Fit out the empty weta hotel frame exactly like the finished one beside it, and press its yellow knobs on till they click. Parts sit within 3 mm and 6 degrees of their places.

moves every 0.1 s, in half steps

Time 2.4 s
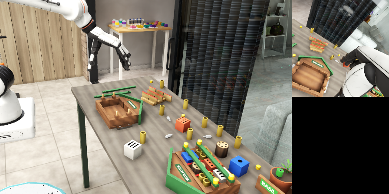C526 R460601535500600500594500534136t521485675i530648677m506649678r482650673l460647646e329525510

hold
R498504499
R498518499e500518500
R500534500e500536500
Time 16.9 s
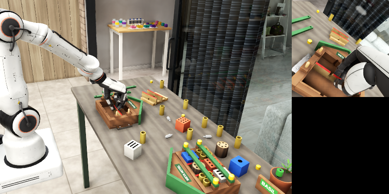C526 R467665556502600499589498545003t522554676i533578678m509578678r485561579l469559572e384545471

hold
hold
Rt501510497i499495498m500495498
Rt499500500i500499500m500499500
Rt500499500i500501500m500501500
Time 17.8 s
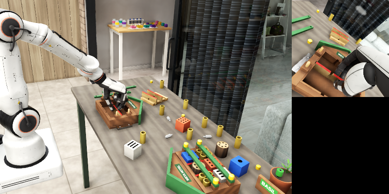C526 R466666556502600499589498545010t521550677i533582678m509582678r485561579l469559572e384545471

Ri500503500m500503500r500500504l501498505
Rr500498505l500498504
Rr501497510l500497508
Rl500499505
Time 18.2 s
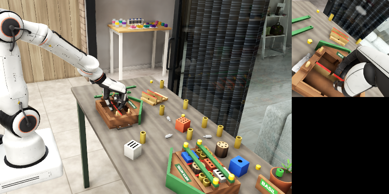C526 R466666556502600499589498545014t521549677i533584678m509584678r486558585l469557577e384545471

Rr500500505l501500504
Rr500500503l501500502
Rr500500503l501500502
Rl500500502
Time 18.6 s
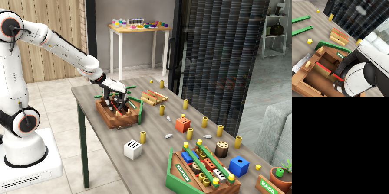C526 R466666556502600499589498545014t521549677i533584678m509584678r486558592l469556582e384545471

R500488497t500498500i500502500m500503500r500499502l500500502
R501470498
R514454508t500498500l501499501
R535452523l501499501
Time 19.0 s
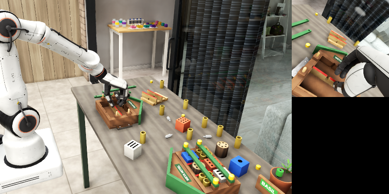C526 R469659558503600499589498545019t521547677i533586678m509587678r486557594l470556584e382545469

R556462541500496500500
R574478554500488503500
R583488559500484503500
R585492560502484501500
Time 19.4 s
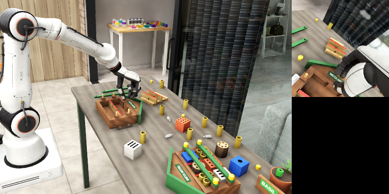C526 R484654570500600499585501553019t521547676i533586678m509587678r486557594l470555585e392546480

R585492560503484500500
R585494560502484497500
R585494560502486497500
R585494560503486500500
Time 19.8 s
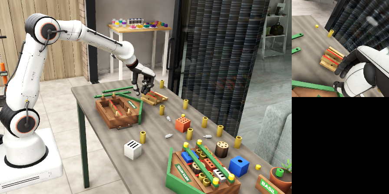C526 R503653584500600498578501562019t521547676i533586678m509587678r486557594l470555585e407551493

R580498556503486500500
R575508553504490498500
R558518543504494498500
R535528523
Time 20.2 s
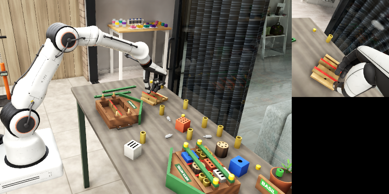C526 R517656595499600499574502568019t521547676i533586678m509587678r486557594l470555585e421561503

R514524508
R503510500
R500500497
R500498497501500498500
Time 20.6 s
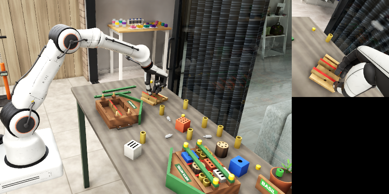C526 R518658596500600500574501568019t521547676i533586678m509587678r486557594l470555585e423563505

hold
R500506497
R499524494
R500536493501502498500
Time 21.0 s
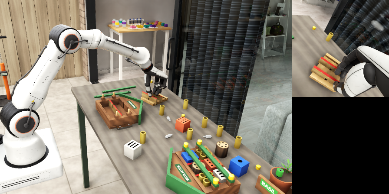C526 R518662595500600500574500568019t521547676i533586678m509587678r486557594l470555585e423563505

R499536494
R498526496
hold
hold
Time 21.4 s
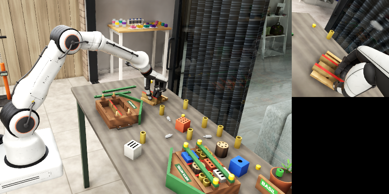C526 R518666595501600501574498567018t521546676i533586678m509586677r486557594l470555585e424564506

Rt500503500i500496500m500498501
Rt500505500i500494500m500496501
Rm500496500
Rt500504500i500494499m500496500
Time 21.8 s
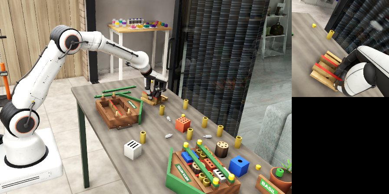C526 R519666595502600501574498567008t521551677i533580678m509580677r486557594l470555585e424564506

Rt500504500i500494500m500496501
Rt500504500i500495500
Rt500504499i500499499m500501500
Rt501512496i499496498m499498498r500501497l500501497
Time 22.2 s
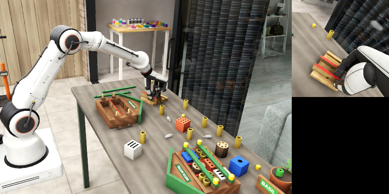C526 R519666595501600501574499567005t521552677i534578678m509578678r486557594l470555584e424564506

Rt502520493i498492496m499494496r500500496l501500496
Rt502521492i498490496m499492496r500500496l501501496
Ri498488496m500491496r500500496l501501496
Rr500500496
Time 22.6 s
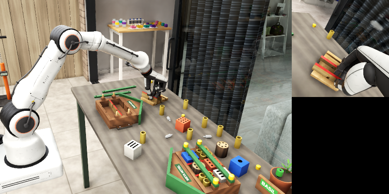C526 R518666595501600501574498567002t521554676i534577678m509578677r486557588l470557579e424564506

Rt502520493i497489496r500500496l500501497
Rr499501496l500501497
R497504498
R497500498r500501496l500501497
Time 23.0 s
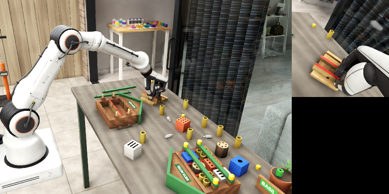C526 R519666595501600501574498567002t521553676i533577678m509577677r486557584l470558576e424564506

R495482496
R492460491r500501497l500501497
R478434476
R464428461499498502500r499502499
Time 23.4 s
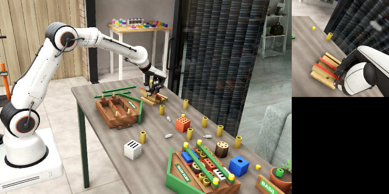C526 R515657592501600501574499567003t521554676i533577678m510578677r486558580l469559572e421560503

R466446465499484502500
R474472471500470503500
R476486472500464503500r500502499
R470484466500464503500
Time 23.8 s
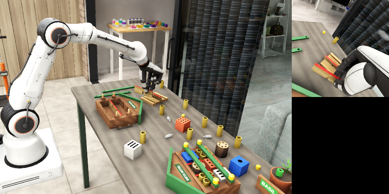C526 R509651585501600500558499581003t521554676i533577678m510578677r486560580l469559572e416555496

R464482464500464503500
R464480464502462501500
R464482464502462501500
R466482462500464503500
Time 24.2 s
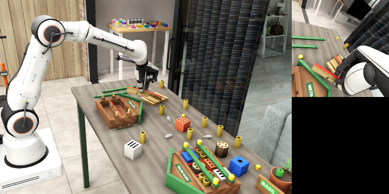C526 R502647578501600501534499594003t521554676i533577678m510578677r486561580l469559572e413553490

R466484462500464503500
R467482464500462503500
R464482464500462503500
R464482464500462503500
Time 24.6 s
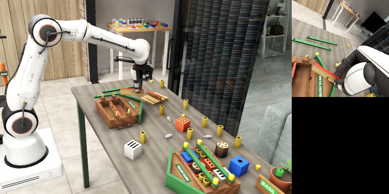C526 R494643571501600502507498600003t521554676i533577678m510578677r486561580l469559572e411551487

R464482461500462503500
R466484462499464504500
R464484464499464504500
R466484465498462503500
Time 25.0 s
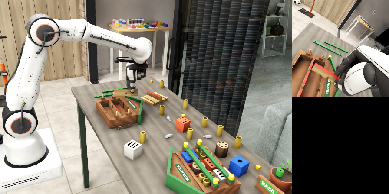C526 R487640563499600503480497598003t521554676i533577678m510578677r486561580l469559572e411550484

R469484468499462502500
R472490470500464503500
R466506465499474504500
R461524462498484503500
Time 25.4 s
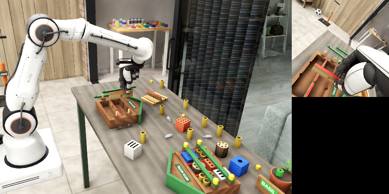C526 R480640556499600503458497591003t521554676i533577678m510578677r486561580l469559572e410550483

R468542469499492502500
R483554480
R493552490
R498540496
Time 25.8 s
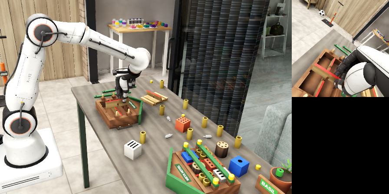C526 R477651553498600502456497590003t521554676i533577678m510578677r486561580l469559572e410550482

R498522499
hold
hold
hold
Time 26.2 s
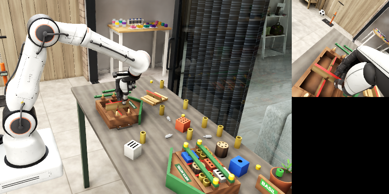C526 R477653553498600502456497590003t521554676i533577678m510578677r486561580l469559572e411550483

R498502499t503520493
R498508499500500503500
R498512499
R498512499
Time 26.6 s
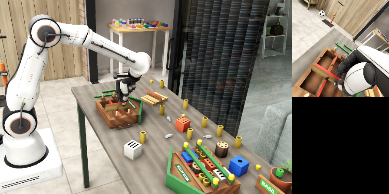C526 R477655553496600502456496590003t521554676i533577678m510578677r486561580l469559572e412551483

R498514499
R498516499
R500510497
hold
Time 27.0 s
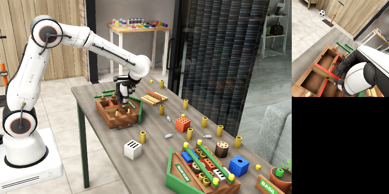C526 R477658553496600502456496590003t521554676i533577678m510578677r486561580l469559572e413551484

hold
R498498499
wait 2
R498498499
R497498500
hold
R498498499
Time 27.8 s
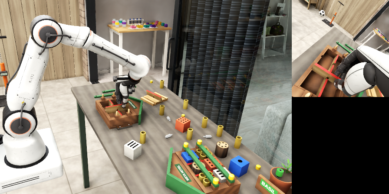C526 R476658553497600502456496590003t521554676i533577678m510578677r486561580l469559572e413551484

hold
hold
R500514497502498501500
R500528497
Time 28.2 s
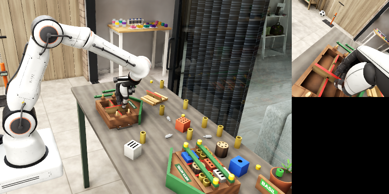C526 R476660553496600503456496590003t521554676i533577678m510578677r486561580l469559572e414552484

R500534497503500502500
R498528499504500501500
R497518498
hold
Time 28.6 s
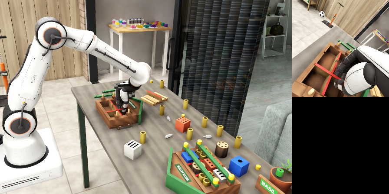C526 R476665553496600505456494589002t521554676i533577678m510577677r486561580l469559572e417553485

R498500499
R498500499
Rt503515495i499492497m499493497
Rt501505499i500497499m500498499
Rt500499500i500501500m500501500
Rt500499500i499501500m500501500
Rt500499500i499502500m500502500
Rt500498500i500502500m500502500
Rt500497500i500504500m500504500
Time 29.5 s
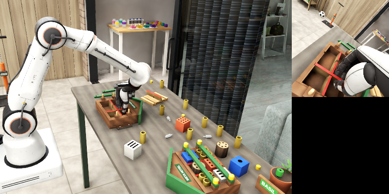C526 R476665553496600505456494589008t521551677i533580678m510580677r486561580l469559572e417553485

hold
Ri500504500m500503500r500499502l500499502
Rr500499505l501497508
Rr500495507l500499506
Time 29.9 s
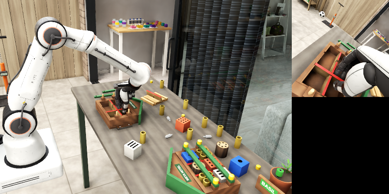C526 R476665553496600505456494589014t521548677i533584678m510584677r486560582l469558575e417553485

Rr500498508l500499503
Rm499501501r500500505l501498504
Rr500501505l502498504
Rl501498504
